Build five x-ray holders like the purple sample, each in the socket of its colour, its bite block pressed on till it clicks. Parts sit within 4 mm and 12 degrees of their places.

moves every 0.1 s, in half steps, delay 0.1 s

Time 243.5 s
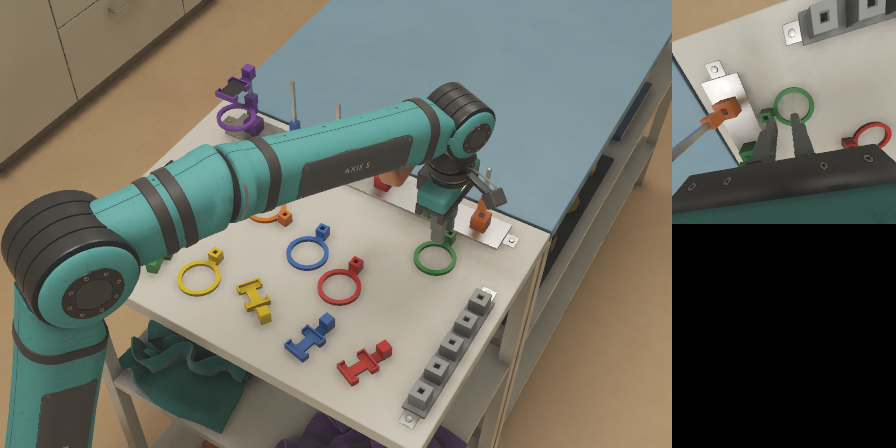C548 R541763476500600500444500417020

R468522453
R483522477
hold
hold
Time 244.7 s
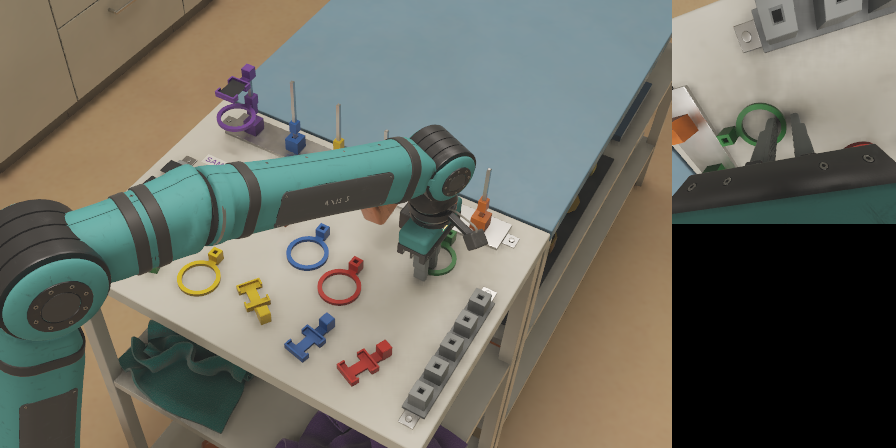C548 R536774469500600500444500417020

R497498499500500500486
hold
hold
hold
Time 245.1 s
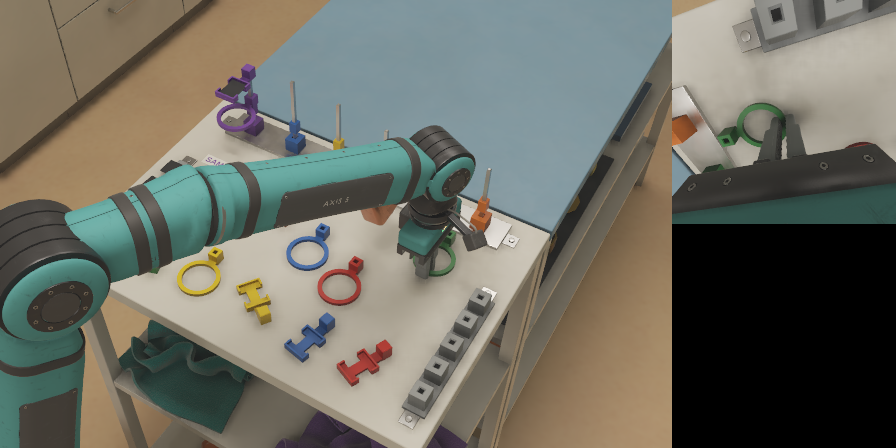C548 R536774469500600500444500417008

hold
R500498500502500499497
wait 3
R495486491500498500500
R489474479
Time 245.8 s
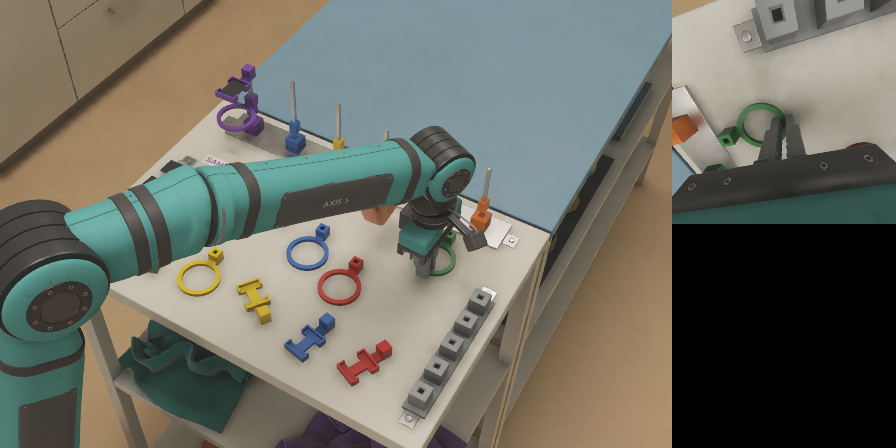C548 R536774469500600500445500417007

R475468445500488500500
R461476414500480500500
R453492391499472498500
R453506391499472498500
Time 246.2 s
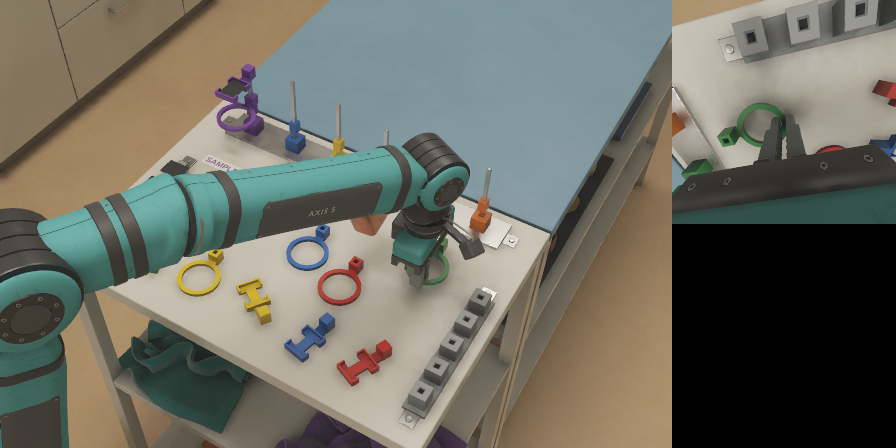C548 R532770459500600501451500413007

R463518413500480500500
R474522443
R488516473498496501500
R494506489497500499512
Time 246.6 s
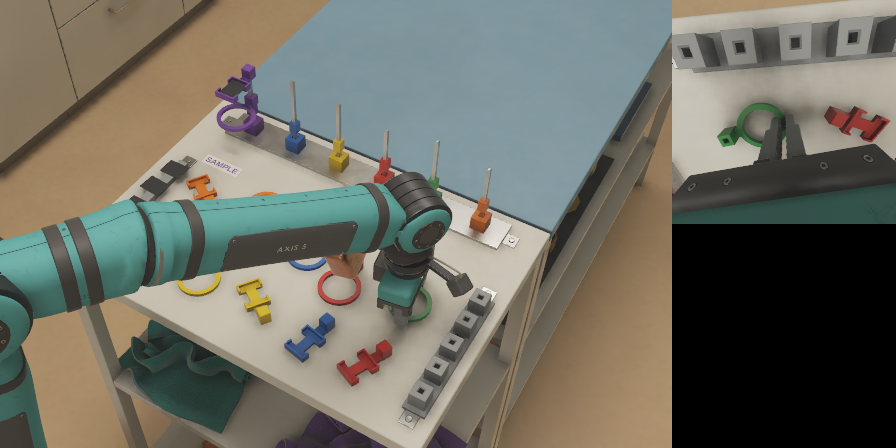C548 R526773444500600501462501408007

hold
R497498499500500500500
hold
hold
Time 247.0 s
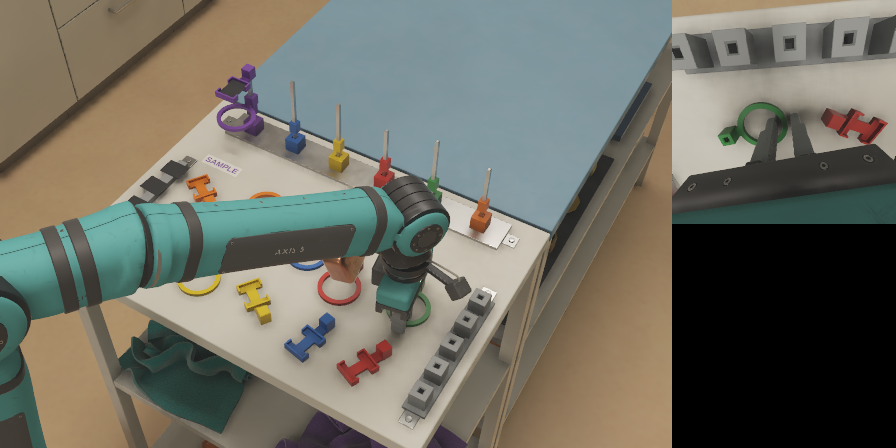C548 R525774444500600500462500408019

hold
R497482499
R494468501500502500500
R472454511501514502500
R443454524502530504500
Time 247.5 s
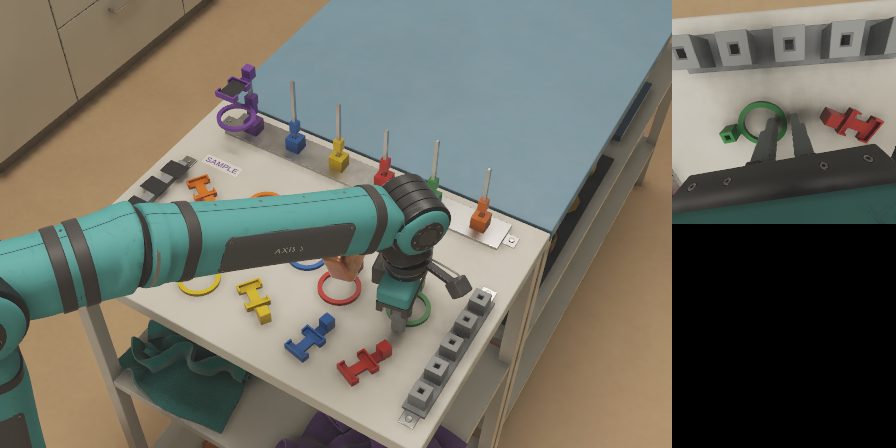C548 R525772444500600500462500408019

R402460541506558506500
R373472555507584510510
R353484561511600512500
R349492565515606510500
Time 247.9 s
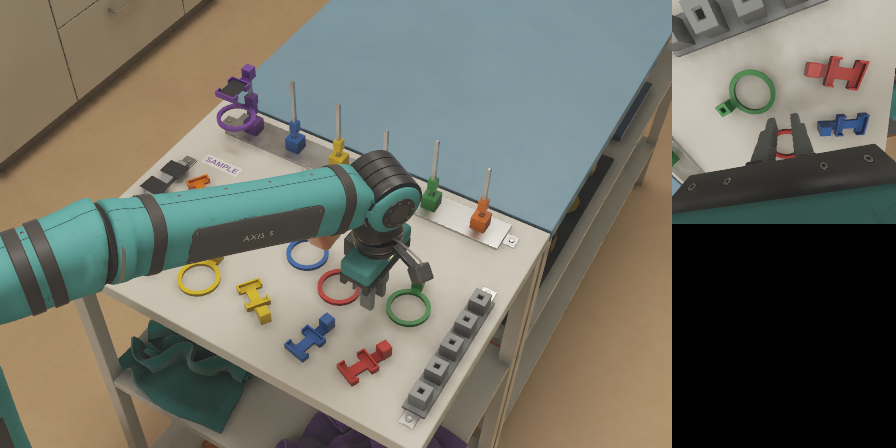C548 R511765450497600503437501423028

R351494564515606508500
R353494565517606507500
R360494561518602504500
R367494560519598501500
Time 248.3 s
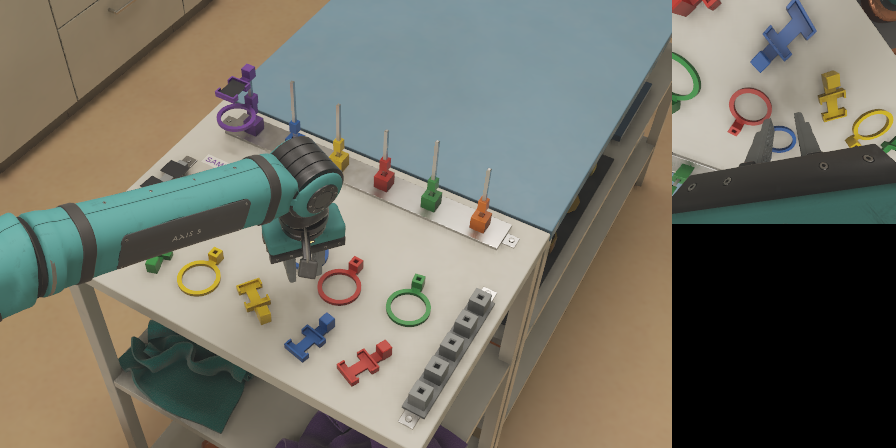C548 R486764461498599513403501476029

R375496556517590498500
R384498551514584497500
R400504542512570498500
R424512532508546498500
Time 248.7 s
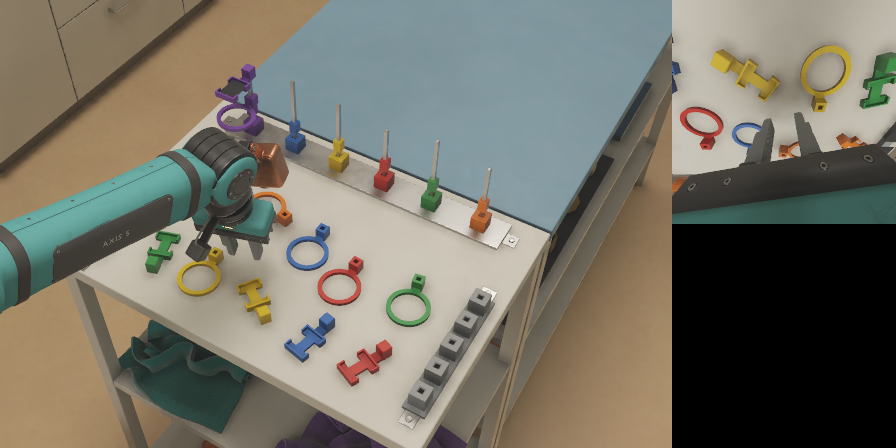C548 R464763471508598521405501532029

R452514521506522499500
hold
R492502502
hold
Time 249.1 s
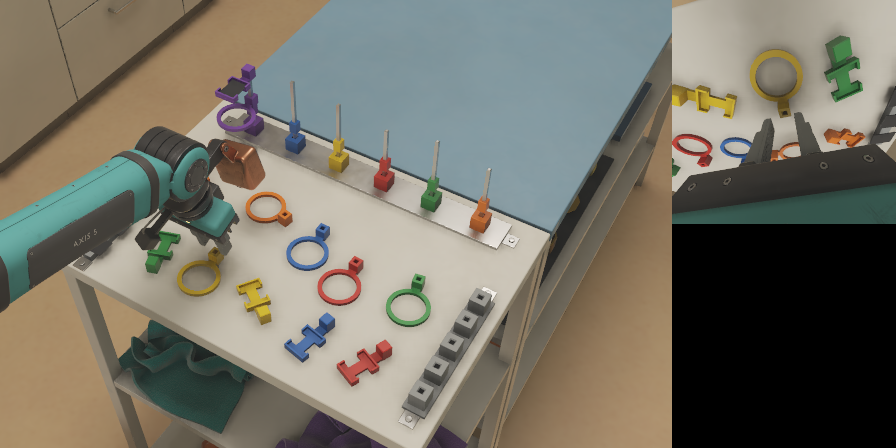C548 R454766476514597522414501551029

R499498498500500500500
hold
hold
R497510499
R497522499
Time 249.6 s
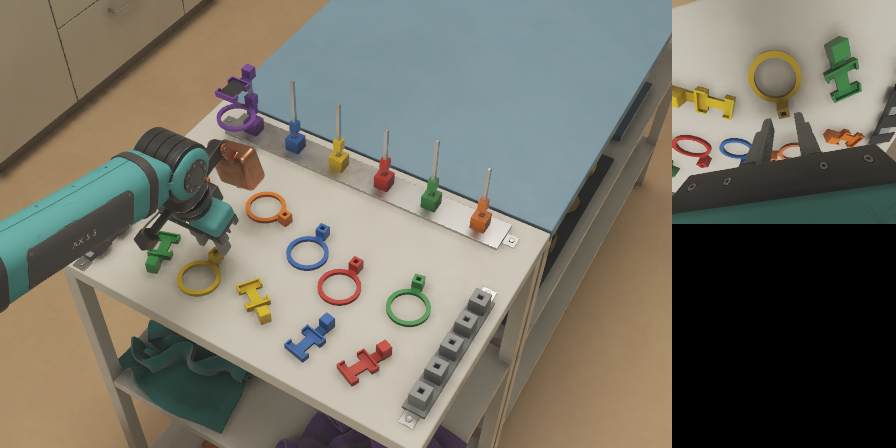C548 R454766476514597522414500551029

R497534499
R499534498
R499524498
R499510498
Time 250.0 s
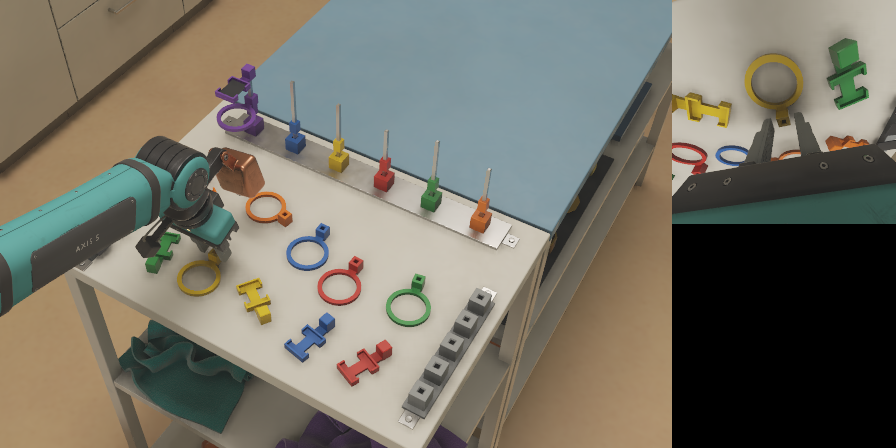C548 R453771476514597522414500551029

hold
R499498498500500500482
hold
hold
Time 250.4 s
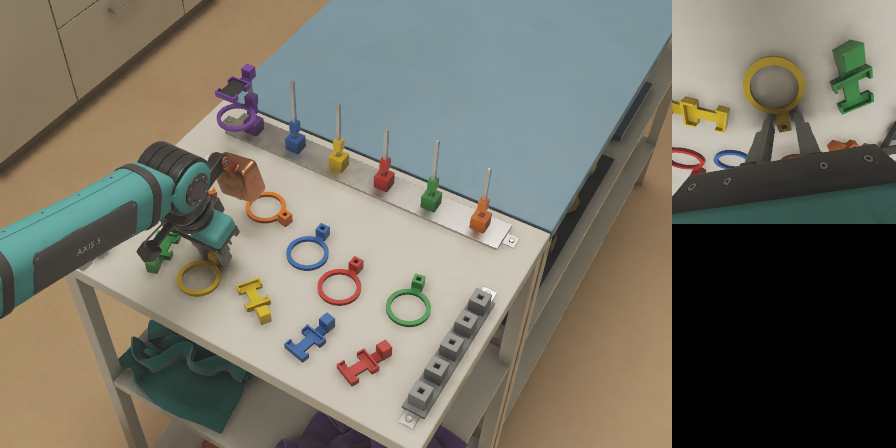C548 R453772476514597522414500551019

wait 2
R497498499500500500493
hold
R499498498500500500504
R499498498
hold
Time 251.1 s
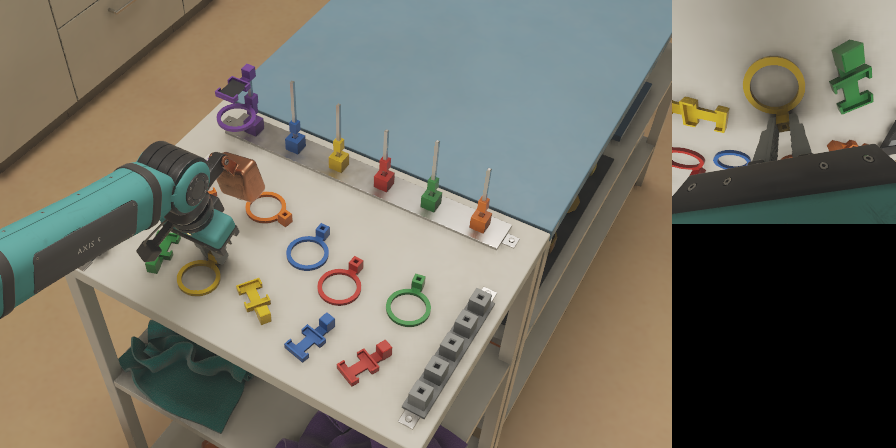C548 R453772476514597522414500551016

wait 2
R504484503
R510466510
R530442531
R552424554
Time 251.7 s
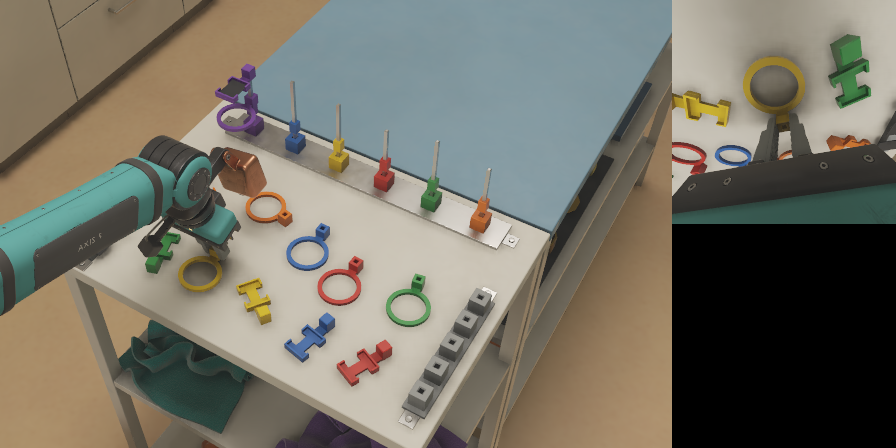C548 R455769477514597522414500551016

R573416577
R584414589500502500500
R590416595
R593418598
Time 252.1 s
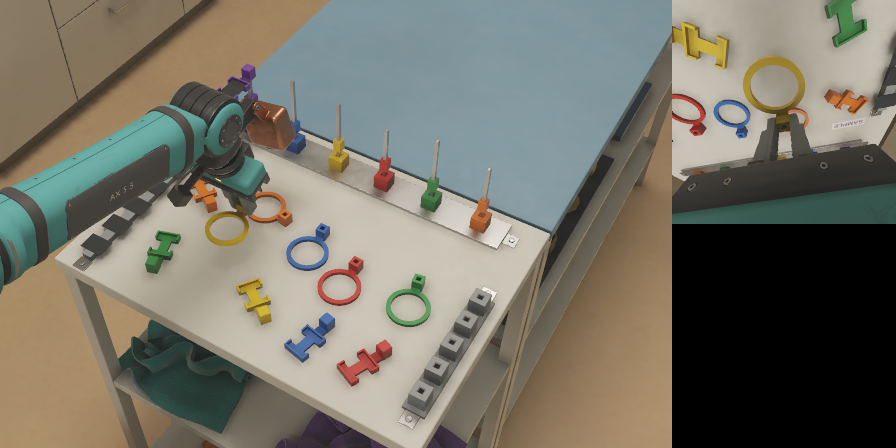C548 R467755490513597522414500551016

R593418598
R593418598
R593418598
R592420596
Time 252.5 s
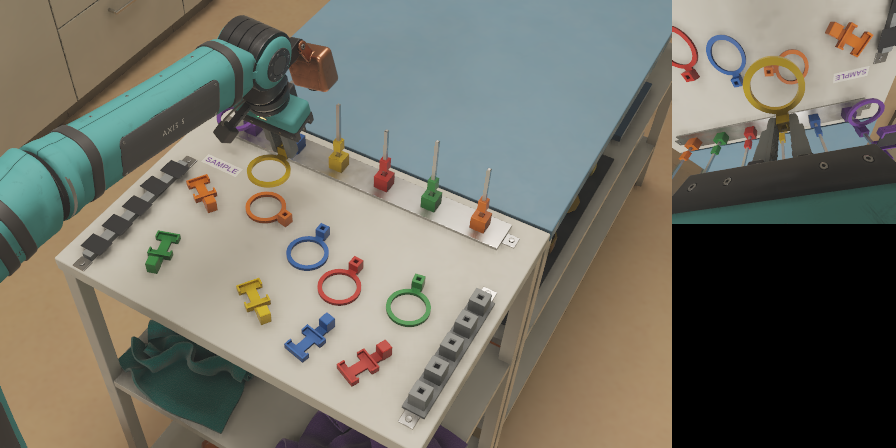C548 R485739510513597522414500552016

R588428591
R579438580
R560460561
R542480541
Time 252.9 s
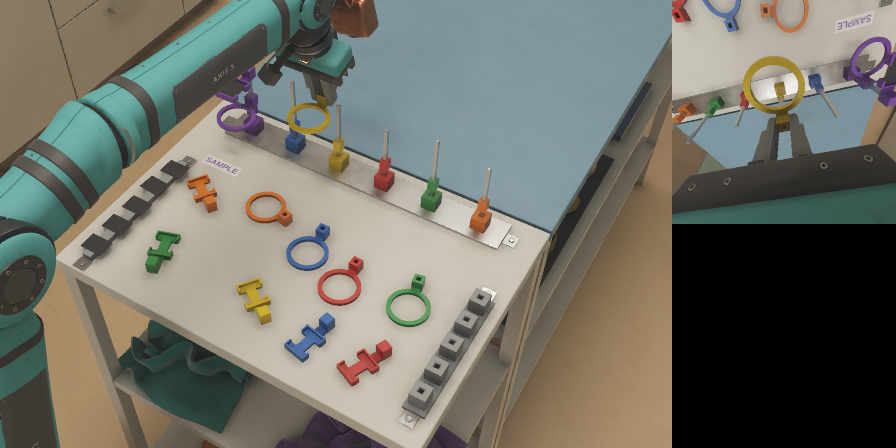C548 R498729523513597521414500552016

R520494521
hold
hold
hold
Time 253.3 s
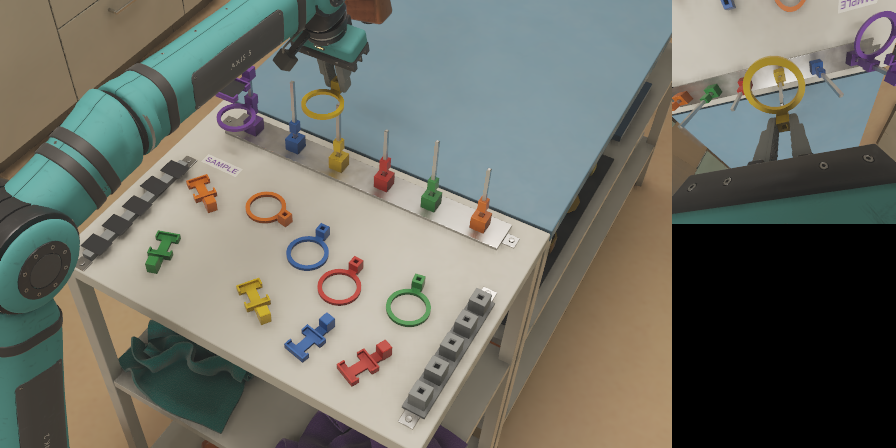C548 R502728528514597522414500552016

hold
hold
R501498497
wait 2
R500512496
R500526496
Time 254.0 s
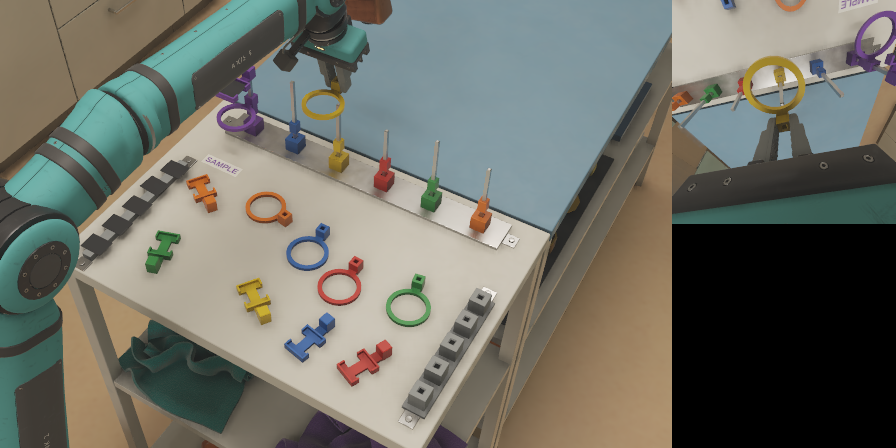C548 R502729528514597522414500552016

R500540496
R501546497
R501550497
R499554498
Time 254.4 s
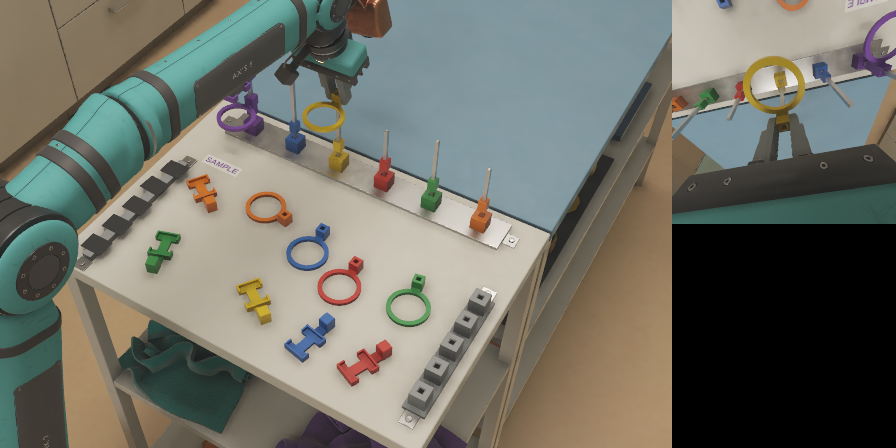C548 R503736527514597522414500552016

R498570496
R497586495
R498582496
R498562496
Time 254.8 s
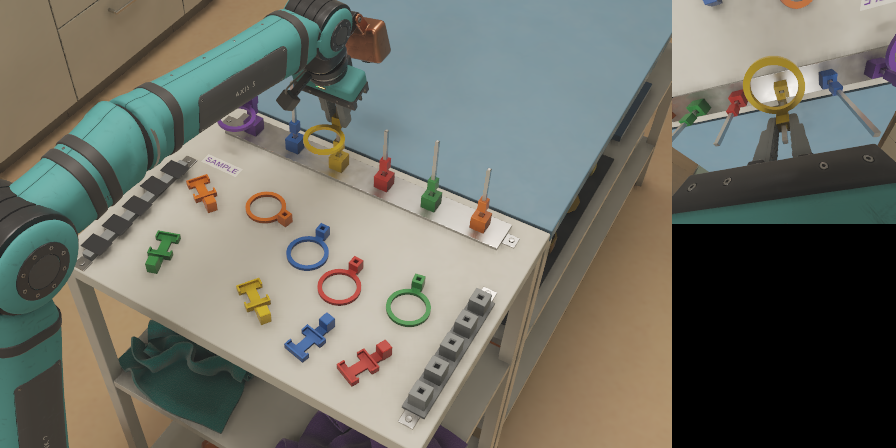C548 R502749527514597522414500552016

R498532496
R500512496500502500516
hold
hold
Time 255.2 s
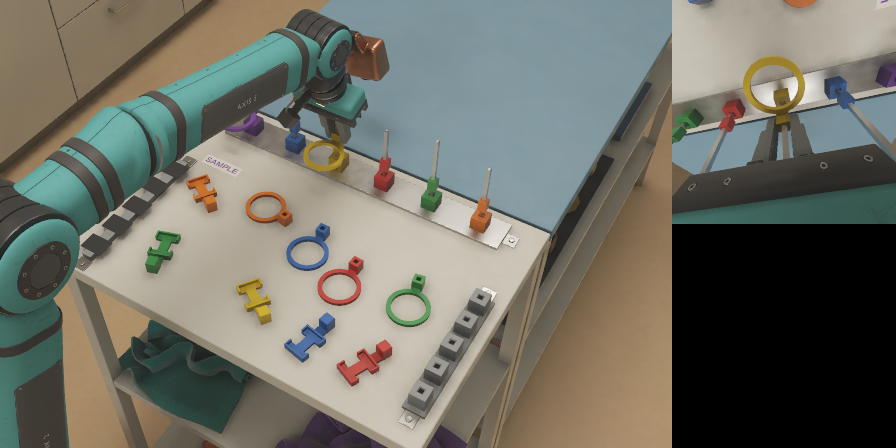C548 R502755527514597522415500552029

hold
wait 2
R499482498
R498466496
R496446493
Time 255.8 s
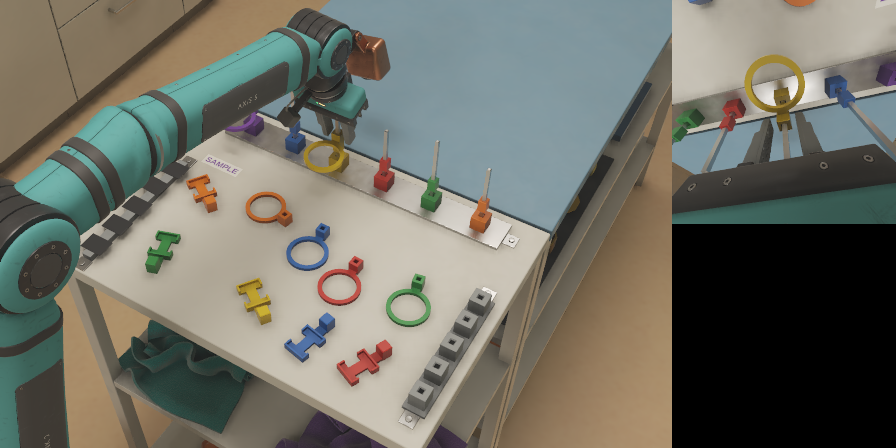C548 R503754527514597522415500552032

R490440485
R475456466
R460484442500500500497
R447518410
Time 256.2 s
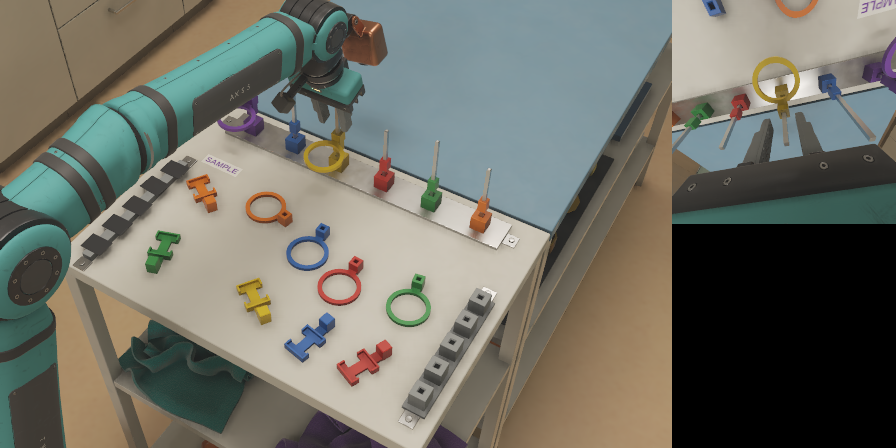C548 R499746522514597522415500552031

R448540387
R468552368
R492556363
R513558377
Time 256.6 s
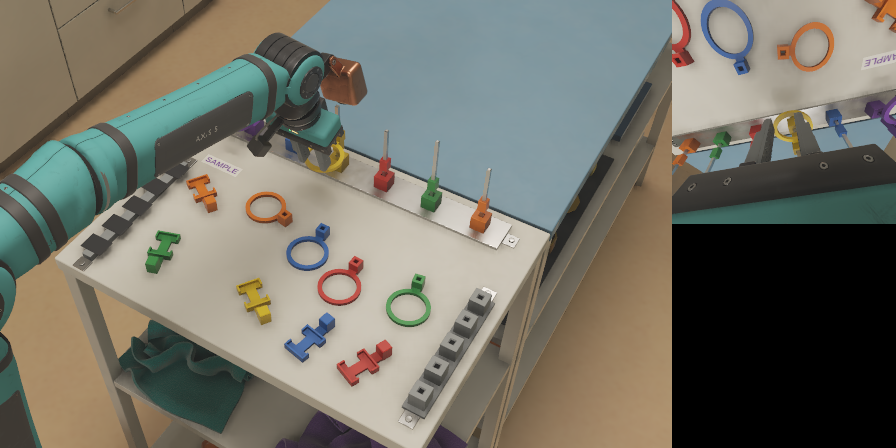C548 R493753505514597522415500552029

R521560400
R516554437500498500500
R510544468
R501526488
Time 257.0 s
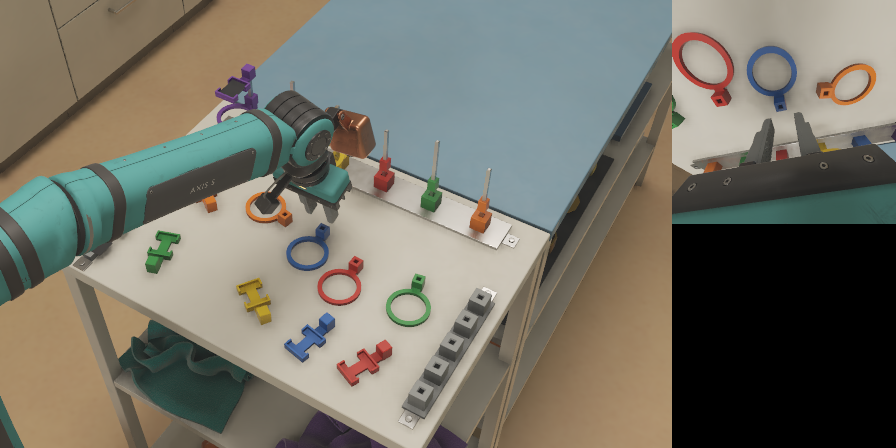C548 R496764488513597522414500552029

hold
hold
hold
hold
hold
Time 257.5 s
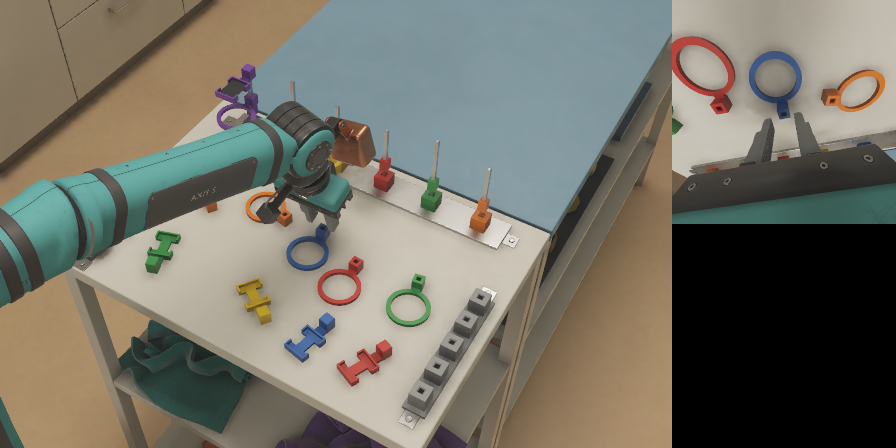C548 R496766488514597522414500552029

R500498500
R498498501
hold
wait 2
R499510498
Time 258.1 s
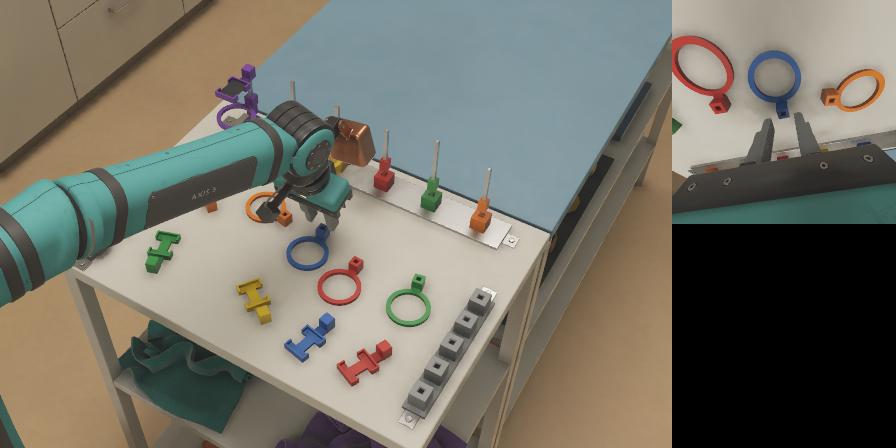C548 R496766488514597522414500552029

R499522498
R499534498
R499532498
R499522498
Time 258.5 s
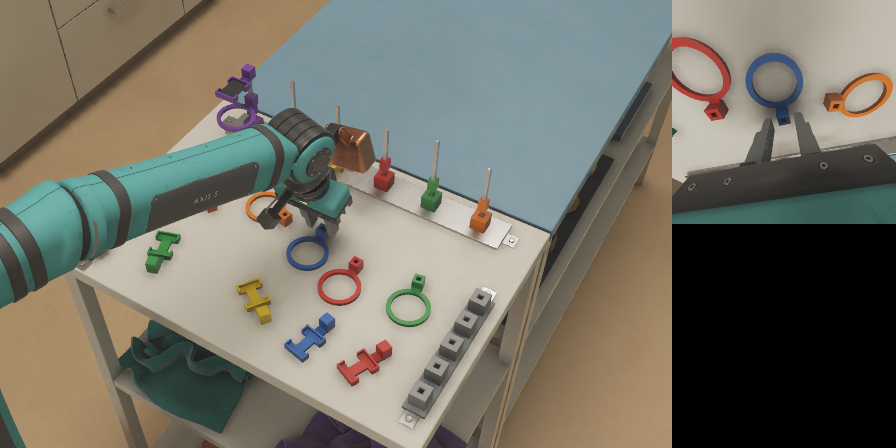C548 R496770488513597522414500552029

hold
hold
R497498499500500500482
hold
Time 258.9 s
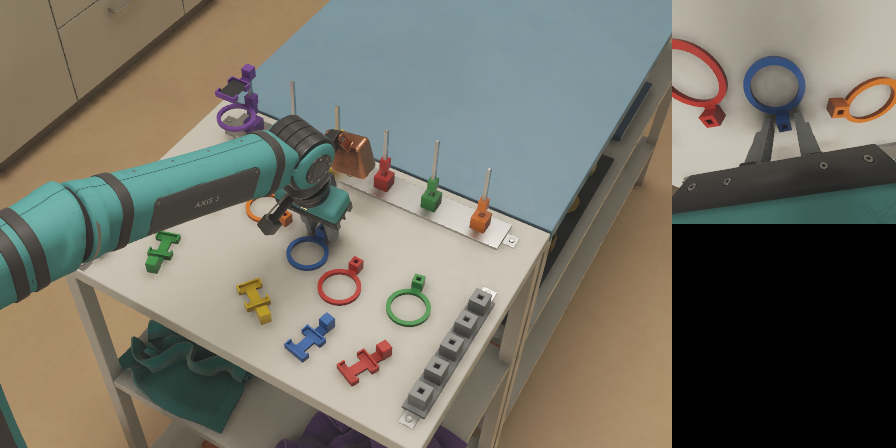C548 R496772488514597522414500552027

hold
hold
R499498498500500500493
hold
R499498498500500500504
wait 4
R500482500
R497462504
R494430526
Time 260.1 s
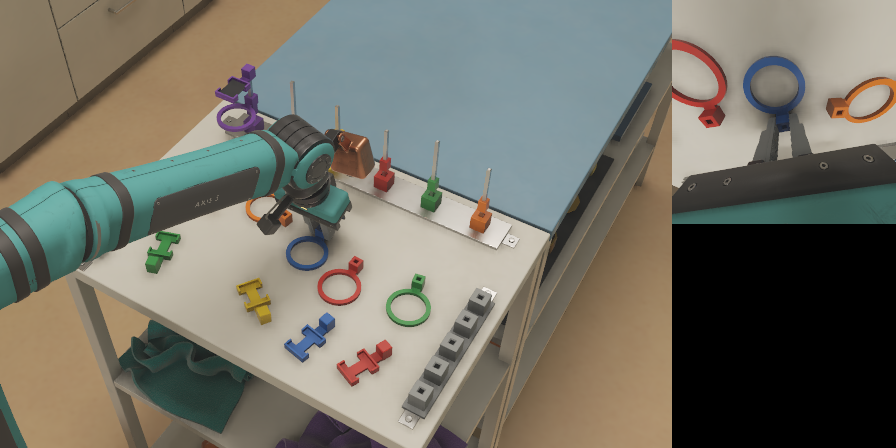C548 R496772488513597522414500552016

R485408553
R479396584
R473394605
R470396618
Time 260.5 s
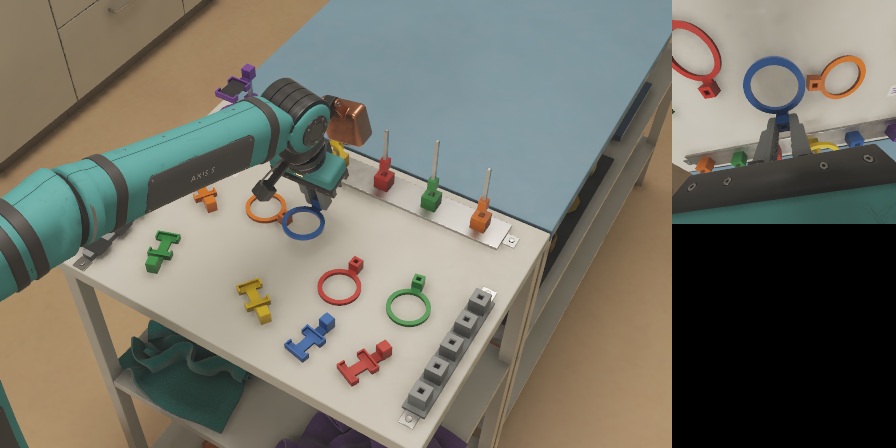C548 R494758496514597522414500552016

R468398622
R468398622
R470400621
R471408615
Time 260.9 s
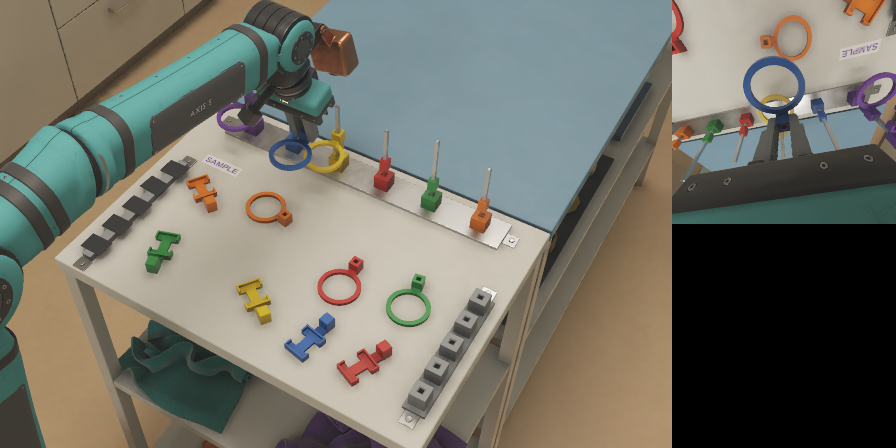C548 R489741517514597522414501552016

R473422603
R481448578
R487472552
R494490526
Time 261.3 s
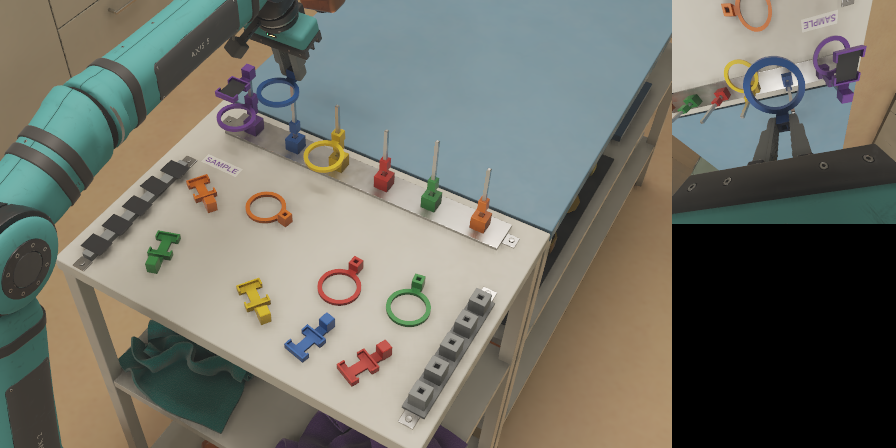C548 R484727536514597522414501552016

hold
R499496498500502500500
hold
hold
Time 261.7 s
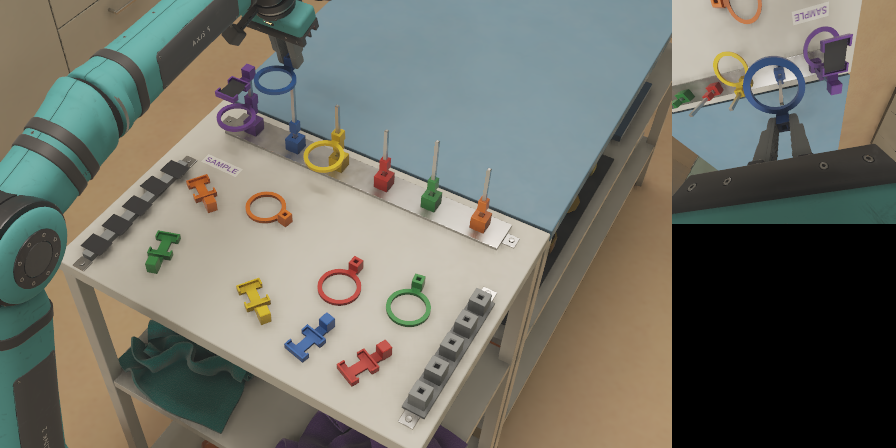C548 R483726539513597522414500552016

R501514497
R501530497
R501544497
R500548496
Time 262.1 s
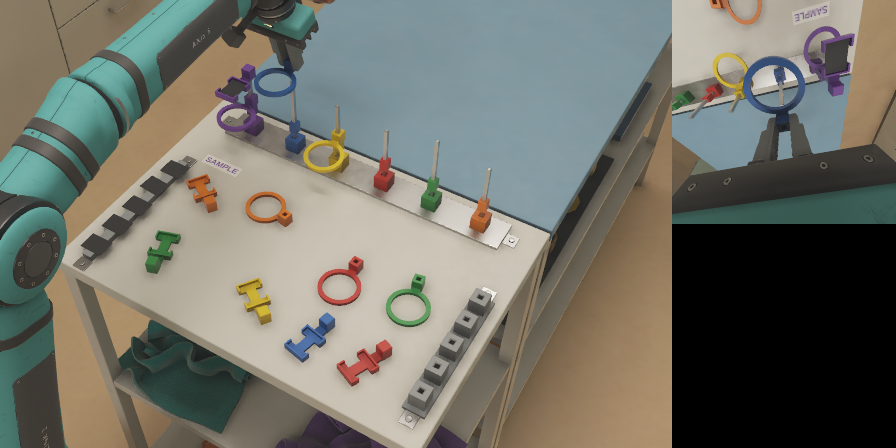C548 R483728539514597522415500552016

R500552496
R499562494
R498580496
R498596496
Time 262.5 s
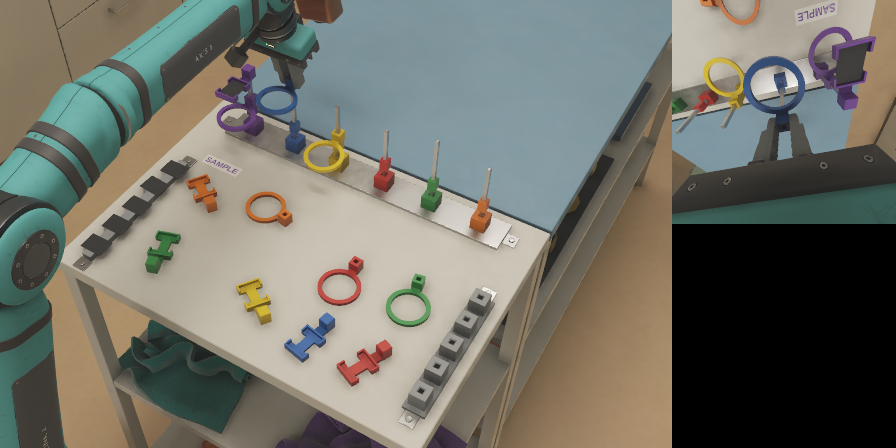C548 R483738539514597521415500552016

R498590496
R498568496
R498536496
R498514496502500499516
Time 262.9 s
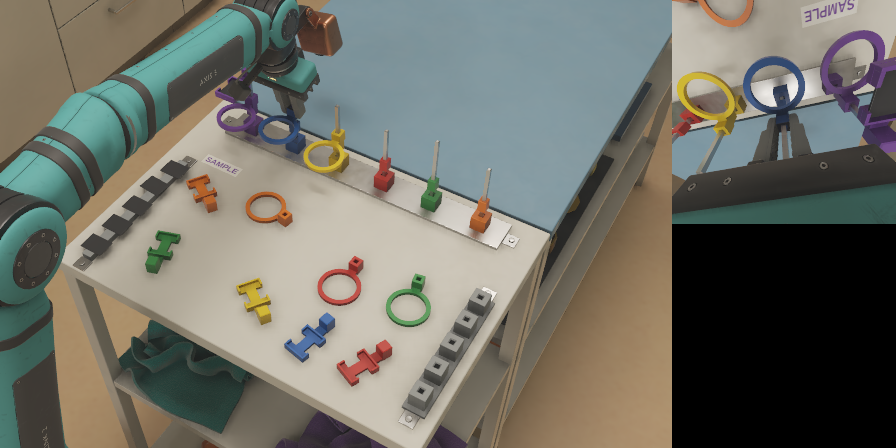C548 R483753539514597521415500552016

hold
hold
hold
hold
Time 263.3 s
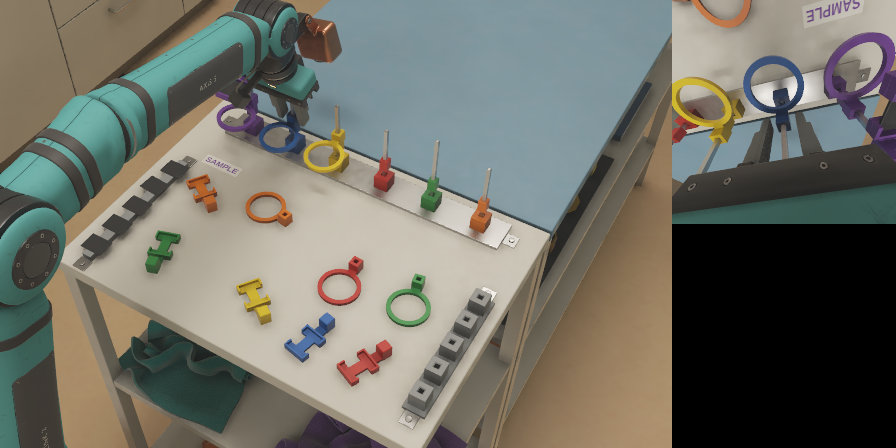C548 R483755539514597522415500552032

hold
hold
hold
R502496495
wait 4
